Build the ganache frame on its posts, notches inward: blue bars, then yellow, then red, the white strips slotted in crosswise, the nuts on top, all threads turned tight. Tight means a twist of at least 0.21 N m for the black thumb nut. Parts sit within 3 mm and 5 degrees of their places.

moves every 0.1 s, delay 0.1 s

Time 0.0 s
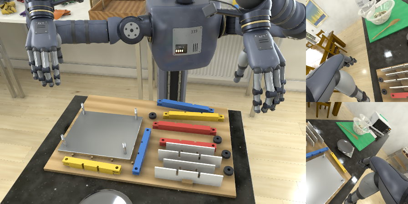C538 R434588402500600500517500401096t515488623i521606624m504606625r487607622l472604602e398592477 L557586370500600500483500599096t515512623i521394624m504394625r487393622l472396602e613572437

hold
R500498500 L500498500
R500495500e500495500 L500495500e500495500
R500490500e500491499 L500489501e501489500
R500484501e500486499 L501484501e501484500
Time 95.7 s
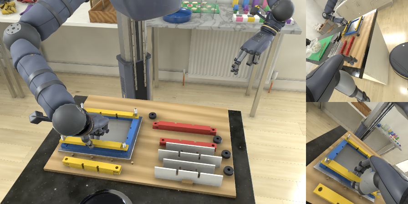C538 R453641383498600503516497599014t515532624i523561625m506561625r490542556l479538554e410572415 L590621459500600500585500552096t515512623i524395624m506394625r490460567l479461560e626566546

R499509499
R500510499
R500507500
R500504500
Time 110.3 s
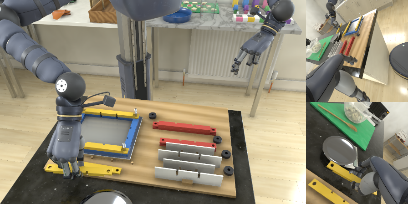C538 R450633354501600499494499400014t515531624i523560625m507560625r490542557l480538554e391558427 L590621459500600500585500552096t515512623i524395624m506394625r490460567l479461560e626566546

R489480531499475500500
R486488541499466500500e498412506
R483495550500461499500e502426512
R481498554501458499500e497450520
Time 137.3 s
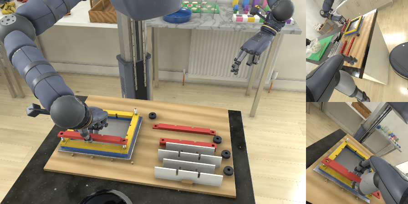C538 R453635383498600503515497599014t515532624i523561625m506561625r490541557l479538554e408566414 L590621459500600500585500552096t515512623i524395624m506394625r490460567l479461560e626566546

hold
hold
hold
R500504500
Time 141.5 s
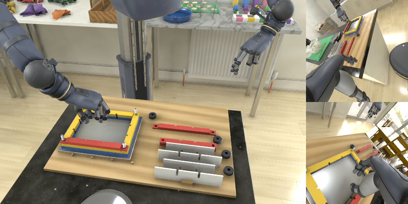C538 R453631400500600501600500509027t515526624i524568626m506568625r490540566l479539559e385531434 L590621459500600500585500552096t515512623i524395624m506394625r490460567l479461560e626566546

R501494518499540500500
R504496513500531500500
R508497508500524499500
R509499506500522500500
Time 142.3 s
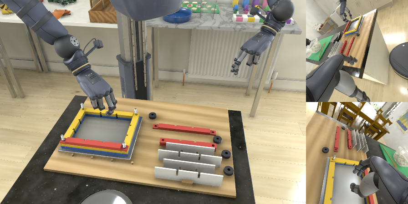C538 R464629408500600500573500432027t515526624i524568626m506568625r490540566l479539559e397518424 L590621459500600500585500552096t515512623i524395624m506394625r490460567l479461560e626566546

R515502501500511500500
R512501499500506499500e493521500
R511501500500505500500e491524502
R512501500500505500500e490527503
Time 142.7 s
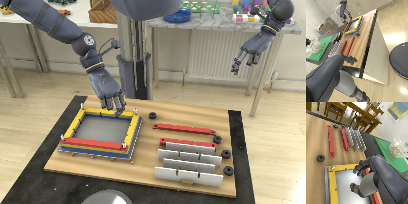C538 R470630408500600500564500423027t515526624i524568626m506568625r490540566l479539559e395527422 L590621459500600500585500552096t515512623i524395624m506394625r490460567l479461560e626566546

R513501500500505499500e486536509
R512501499499505500500e480547516
R509500497498506500500e476565531
R509500498499506500500e479584545
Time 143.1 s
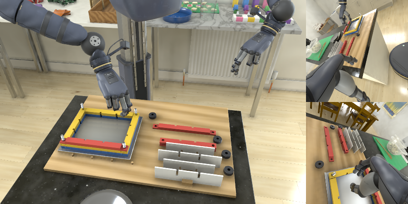C538 R475630408500600499558499418027t515526624i524568626m506568625r490540566l479539559e387547430 L590621459500600500585500552096t515512623i524395624m506394625r490460567l479461560e626567546

R509501501501505500500e491584546
R512502502501504500500e505563528
R515502501500505500500e513545512
R526503499499510500500e529556506
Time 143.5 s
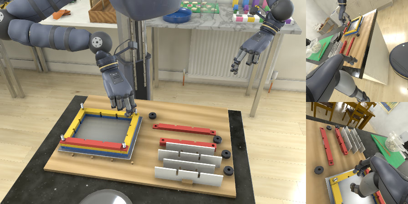C538 R480631408500600500551500414027t515526624i524568626m506568625r490540566l479539559e387575443 L589621459500600500585500552096t515512623i524395624m506394625r490460567l479461560e626566546

R536504499500516500500
R543504499500518500500
R551505500500521500500
R561506500500526500500
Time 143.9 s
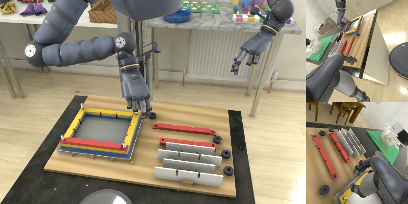C538 R497633407500600500527500404027t515526624i524568626m506568625r490540566l479539559e413604444 L589621459500600500585500552096t515512623i524395624m506394625r490460567l479461560e626566546

R565507500500528500500
R561510500500526500500
R548512501500520500500e566512505
R532514501500514500500e542505504
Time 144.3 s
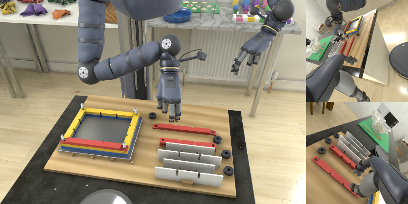C538 R523637407500600500490500400027t515526624i524568626m506568625r490540566l479539559e450617445 L590621459500600500585500552096t515512623i524395624m506394625r490460567l479461560e626566546

R516513500500508500500
R505511500
R501507500
hold
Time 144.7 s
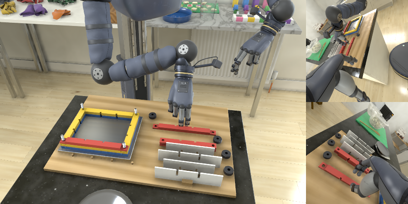C538 R527641407500600500483500401027t515526624i524568626m506568625r490540566l479539559e456618446 L590621459500600500585500552096t515512623i524395624m506394625r490460567l479461560e626566546

hold
hold
R499503500
R499507500
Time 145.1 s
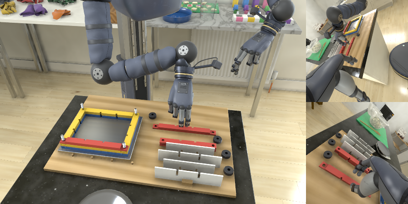C538 R527642407500600500483500401027t515526624i524568626m506568625r490540566l479539559e455618447 L590621459500600500585500552096t515512623i524395624m506394625r490460567l479461560e626566546

R500513499
R500516499
R500517500
R500515500
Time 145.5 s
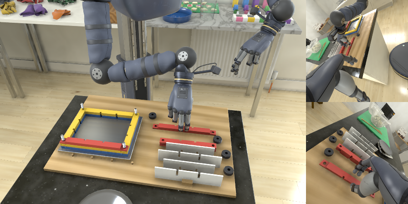C538 R527648407500600500483500401027t515526624i524568626m506568625r490540566l479539559e454619448 L590621459500600500585500552096t515512623i524395624m506394625r490460567l479461560e626566546

R500510500
R500506500
hold
hold
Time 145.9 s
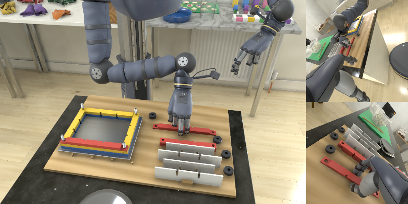C538 R527651407500600500483500401027t515526624i524568626m506568625r490540566l479539559e454619449 L590621459500600500585500552096t515512623i524395624m506394625r490460567l479461560e626566546

hold
Rt500504501i500494500m500495500
hold
Rt500504500i500493500m500495500
Rt500506500i500492500m500495500
Rt500506500i500498500m500495500
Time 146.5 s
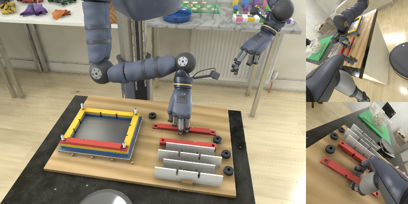C538 R527651407500600500483500401018t515529625i524562626m506563625r490540566l479539559e454619449 L590621459500600500585500552096t515512623i524395624m506394625r490460567l479461560e626566546

Rt500501500m500497500
Rt501512496i498492497m500495497r500500499l500500499
Rt503522492i497487495m500490495r500500497l500500497
Rt504530487i497483493m499487493l501500497
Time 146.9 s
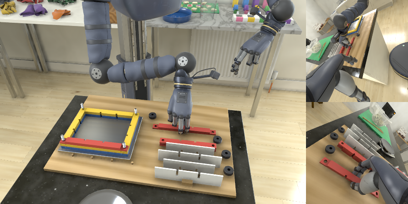C538 R527651407500600500483500401016t514530625i524560626m506561625r490540565l479539559e454619449 L590621459500600500585500552096t515512623i524395624m506394625r490460567l479461560e626566546

Rt504530488i498485494r500500497
R500499499i498484494m499487494r500500497l501501498
R500496499l501501498
R500489500r500500497l500500498
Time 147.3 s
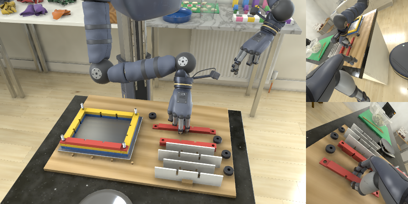C538 R527651407500600500483500401014t514531624i525559625m506560625r490540562l479540556e454619449 L590621459500600500585500552096t515512623i524395624m506394625r490460567l479461560e626566546

R500481500r500500497l500500498
R500478500
R500481500r500501497l500501498e504497493
R500487500e502497494
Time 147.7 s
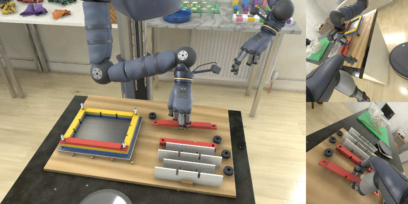C538 R527644407500600500483500401014t514531624i525559626m506560625r490540559l479540553e455618447 L590621459500600500585500552096t515512623i524395624m506394625r490460567l479461560e626566546

hold
Rr500501499l500501499
hold
hold
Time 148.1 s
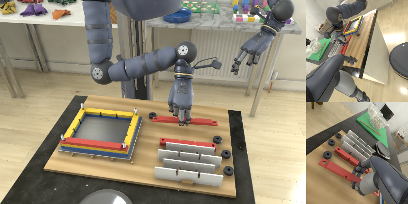C538 R527641407500600500483500401014t514531624i525559626m506560625r490542556l479540552e456618446 L590621459500600500585500552096t515512623i524395624m506394625r490460567l479461560e626566546

Rt505529488r499501499l501498502
hold
hold
Rl502498502
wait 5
R500494500
R499487500
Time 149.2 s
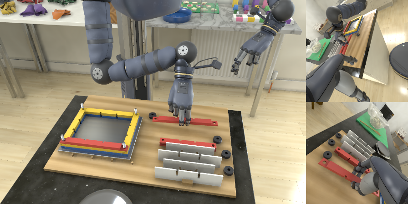C538 R527641407500600500483500401014t515531624i525559626m506560625r490542556l480538554e456618446 L590621459500600500585500552096t515512623i524395624m506394625r490460567l479461560e626566546

R496481501500495500500
R491479502500488500500
R483481504500478500500
R475486505500469500500e447489486
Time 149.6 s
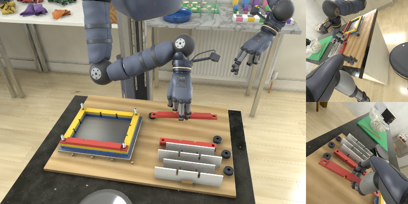C538 R525633407500600500495500400014t515531624i525559626m506560625r490542556l480538554e449616443 L590621459500600500585500552096t515512623i524395624m506394625r490460567l479461560e626566546

R469493506500461500500e429480485
R466498507500456500500e418468486
R465500508500454499500e415454486
R465500508500454499500e419439485
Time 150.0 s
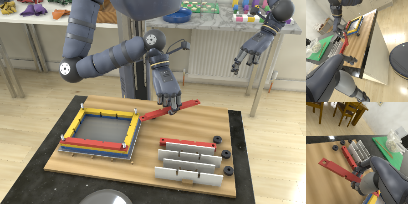C538 R511631410499600500552500414014t515531624i525559626m506560625r490542556l480538554e417603437 L590621459500600500585500552096t515512623i524395624m506394625r490460567l479461560e626566546

R466500509500453499500
R467500508500454499500
R470500507500459499500
R473500505501465499500
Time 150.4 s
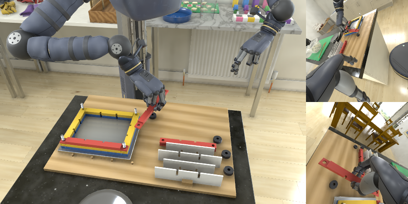C538 R497631414500600499594499466014t515531624i525559626m506560625r490542556l480538554e394572431 L590621459500600500585500552096t515512623i524395624m506394625r490460567l479461560e626566546

R475500504501467499500
R475500503500468499500
R475500503500469499500
R474501504500467500500
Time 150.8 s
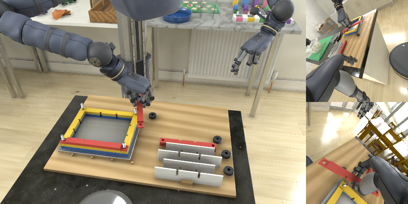C538 R486631416501600500599499514014t515531624i525559626m506560625r490542556l480538554e390555428 L590621459500600500585500552096t515512623i524395624m506394625r490460567l479461560e626566546

R472500505500461500500
R469499507501457499500
R467499507501454499500
R467501507501455500500
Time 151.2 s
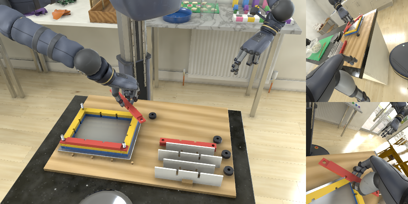C538 R474631419502600501576498565014t515531624i525559626m506560625r490542556l480538554e390555428 L590621459500600500585500552096t515512623i524395624m506394625r490460567l479461560e626566546

R470502507501459501500
R474504506500466501500
R482506504500476501500
R489507502500485501500
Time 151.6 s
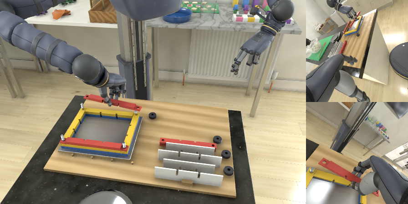C538 R462632422502600502530497595014t515531624i525559626m506560625r490542556l480538554e391559427 L590621459500600500585500552096t515512623i524395624m506394625r490460567l479461560e626566546

R495505501500493500500
R499503500
R500502500500500501500
hold
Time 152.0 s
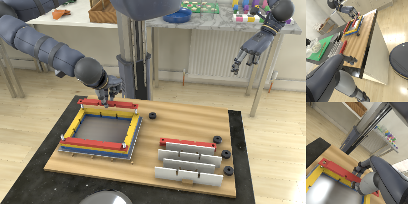C538 R461634422501600503521497598014t515531624i525559626m506560625r490542556l480538554e392561427 L590621459500600500585500552096t515512623i524395624m506394625r490460567l479461560e626566546

hold
R500501501
R500502501
R500503501
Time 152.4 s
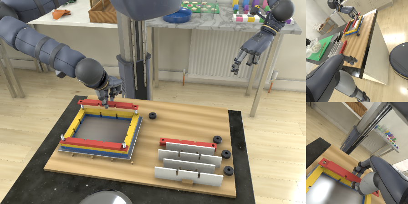C538 R460634422501600503521497598014t515531624i525559626m506560625r490542556l480538554e392561427 L590621459500600500585500552096t515512623i524395624m506394625r490460567l479461560e626566546

R500503501
R500503501
R500504500
hold
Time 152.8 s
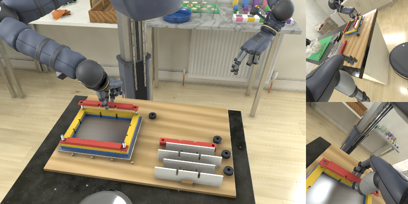C538 R461636422501600503521497598014t515531624i525559626m506560625r490542556l480538554e392563427 L590621459500600500585500552096t515512623i524395624m506394625r490460567l479461560e626566546

hold
hold
R500504501500499501500
R500508500
R499509499
